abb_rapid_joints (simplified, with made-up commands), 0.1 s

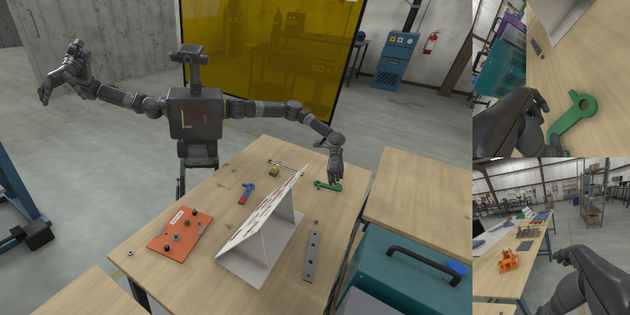R joints 52 106 1 111 -88 77 -97, 365 -446 467, 63 38 -68, 62 -78 13, 96, tips 15 -12 123, 21 106 124, 4 106 125, -13 107 122, -28 104 102. L joints 111 100 -116 70 120 -53 -75, 352 693 37, 13 22 -97, -87 49 0, 24, tips 16 -20 107, 16 -74 108, 6 -44 74, -10 -40 66, -22 -39 60. Torso joints 275. Base. Camera 1277 63 818, -82 11 -56, 10 99 6
T_ROB_R: MoveAbsJ [52.0,106.5,1.3,111.3,-87.9,76.8,-96.5], v10, fine, tool0;
T_ROB_R: g_MoveTo 96.0;
T_ROB_R: Set_thumb [14.9,-12.0,123.1];
T_ROB_R: Set_index [21.1,105.6,124.2];
T_ROB_R: Set_middle [3.9,106.3,125.3];
T_ROB_R: Set_ring [-12.5,106.7,121.6];
T_ROB_R: Set_little [-28.2,104.3,102.2];
T_ROB_L: MoveAbsJ [111.1,99.7,-115.5,69.8,120.2,-53.4,-75.5], v10, fine, tool0;
T_ROB_L: g_MoveTo 23.7;
T_ROB_L: Set_thumb [16.0,-20.0,106.6];
T_ROB_L: Set_index [16.4,-73.8,107.8];
T_ROB_L: Set_middle [6.3,-43.7,74.0];
T_ROB_L: Set_ring [-9.8,-39.9,65.9];
T_ROB_L: Set_little [-21.7,-38.7,59.7];
Set_torso [275.0];
Set_base [0.0,0.0,0.0];

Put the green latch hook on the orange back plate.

T_ROB_L: MoveAbsJ [111.0,99.5,-115.7,69.8,120.3,-53.1,-75.5], v10, fine, tool0;
T_ROB_L: g_MoveTo 23.6;
T_ROB_L: Set_thumb [16.4,-20.4,107.1];
T_ROB_L: Set_index [16.3,-73.2,107.7];
T_ROB_L: Set_middle [6.3,-43.5,73.3];
T_ROB_L: Set_ring [-9.8,-39.9,65.8];
T_ROB_L: Set_little [-21.5,-39.1,59.3];
Set_base [0.1,0.1,0.0];
